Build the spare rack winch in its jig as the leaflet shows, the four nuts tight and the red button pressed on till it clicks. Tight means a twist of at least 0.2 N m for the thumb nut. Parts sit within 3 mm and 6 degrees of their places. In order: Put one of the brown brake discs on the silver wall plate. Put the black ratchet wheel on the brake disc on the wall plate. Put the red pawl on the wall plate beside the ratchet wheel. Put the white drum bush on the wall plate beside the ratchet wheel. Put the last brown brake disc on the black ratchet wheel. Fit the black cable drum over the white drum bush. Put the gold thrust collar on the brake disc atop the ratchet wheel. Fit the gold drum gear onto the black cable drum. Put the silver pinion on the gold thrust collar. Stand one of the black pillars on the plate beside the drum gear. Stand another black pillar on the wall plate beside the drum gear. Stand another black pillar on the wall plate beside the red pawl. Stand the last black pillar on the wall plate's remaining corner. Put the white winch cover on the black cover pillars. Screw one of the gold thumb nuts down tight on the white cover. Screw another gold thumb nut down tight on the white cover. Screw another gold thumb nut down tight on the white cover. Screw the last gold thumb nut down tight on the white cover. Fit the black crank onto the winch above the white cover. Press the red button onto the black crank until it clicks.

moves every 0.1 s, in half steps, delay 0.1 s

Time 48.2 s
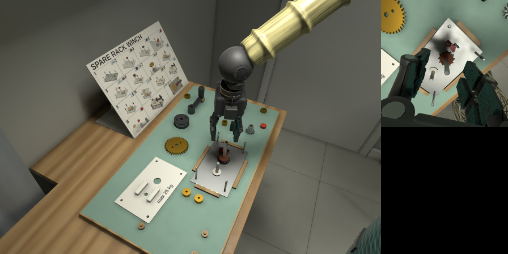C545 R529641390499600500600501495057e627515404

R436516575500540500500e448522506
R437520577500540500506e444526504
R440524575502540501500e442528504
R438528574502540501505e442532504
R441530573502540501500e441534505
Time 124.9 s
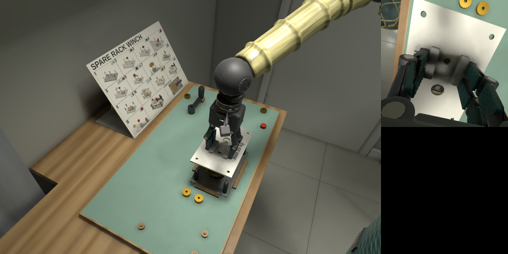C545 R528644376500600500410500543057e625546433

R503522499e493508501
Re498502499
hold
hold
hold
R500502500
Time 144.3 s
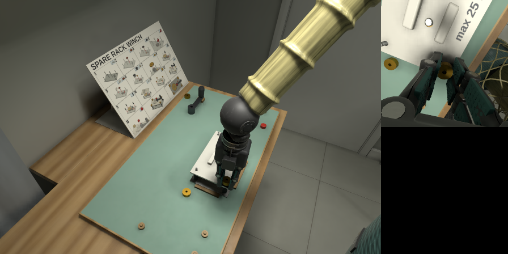C545 R531655356500600499595499469023e607508379

hold
R500500500502484501500
R500498500502438501500e508520549
R499498502500400500500
R498500504500386500500e514552599
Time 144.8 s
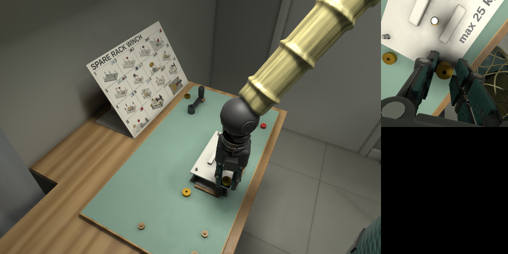C545 R531655356500600500600500490030e608509383

R499500502500386500500
R499500497500386500500e511560587
R499500497500384500500e509564582
R500502500500384500500e506564574
R500500500500386500500e504560567
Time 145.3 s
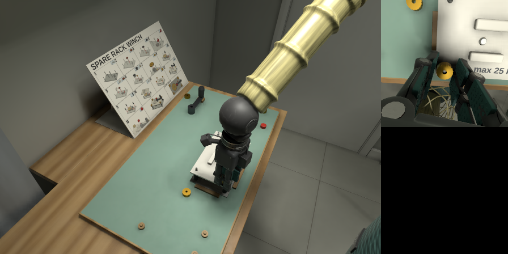C545 R531655357500600500553500585030e611525409

R501500498500388500500e502558557
R501502498500390500500e502556551
R501502498500392500500
R501500498500396500500e501550539
R499500497500396500500
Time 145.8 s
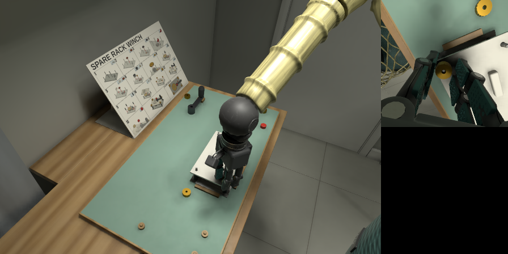C545 R531655357500600500450500587030e612540424

R500502500500396500500e501548533
R500500500500394500500
R501500498500394500500e501546529
R501500498500396500500
R500502500500396500500e500544526
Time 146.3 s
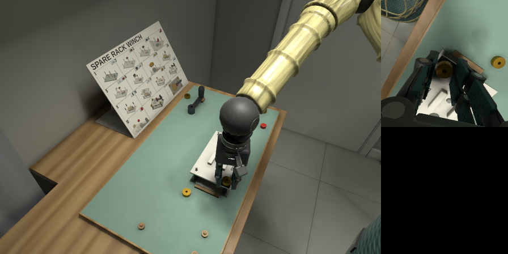C545 R531655357500600501400500504030e612554433

R500500500500398500500
R501502498498398499500e499538519
R499500497498398499500e499540519
R498500499500400500500
R500500500499400502500e500534515
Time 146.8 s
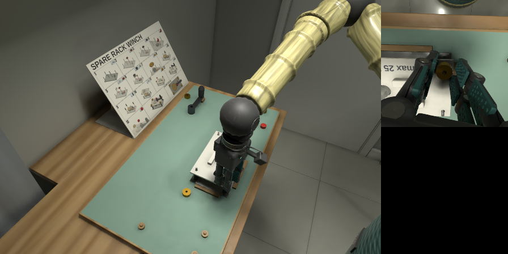C545 R531655356500600500442500418030e612565439

R501500498499400502500
R500502500500400500500e497534512
R500500500500420500482
R500500500500460500500
hold
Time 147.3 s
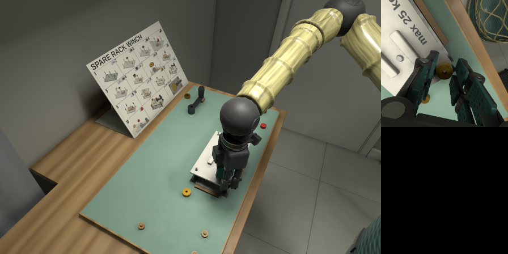C545 R531655357500600500529500404030e612573442

hold
R500500500500520500500e500498500
R501500498500560500500
R501500498500590500500e500474489
R501500498501600498500
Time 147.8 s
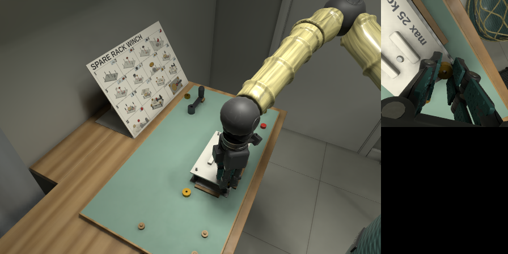C545 R531655357499600500513500401020e612571442

R500500500501602498500e501468487
R501500498500600500500
R501500498500600500500e499466482
R499500497501602498500
R498500499501602498500e498464480
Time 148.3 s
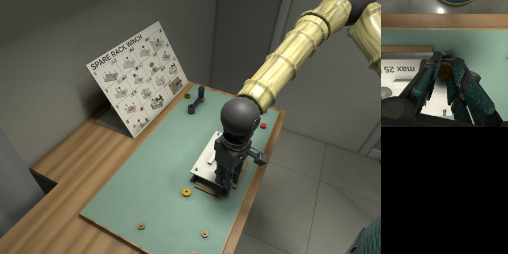C545 R531655357499600500425500434020e612562438

R498500499500604500500e498466480
R498500499500604500500
R498500499501604498500e496456472
R498500499501604498500e498460473
R498500499500606500500e498456469
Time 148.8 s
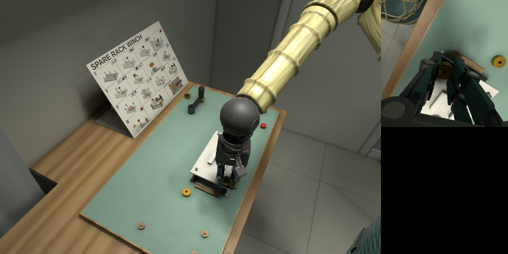C545 R531655356500600500404500527020e612551432

R498500499500604500500e497454466
R498500499500606500500e498452464
R498498499500608500500e497450460
R498498499501608498500
R498498499501608498500e496446448
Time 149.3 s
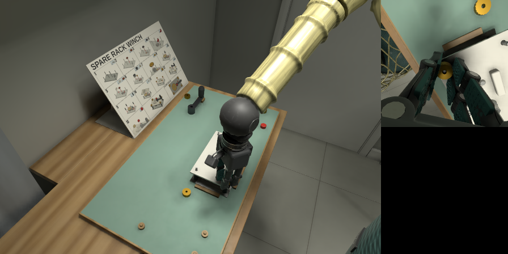C545 R531655356500600500473500596020e612538422

R498498499500610500500e497446445
R498498499502612501500e494442437
R498498499503614499500
R498498499500614500500e491438418
R498498499502616501500e492440412
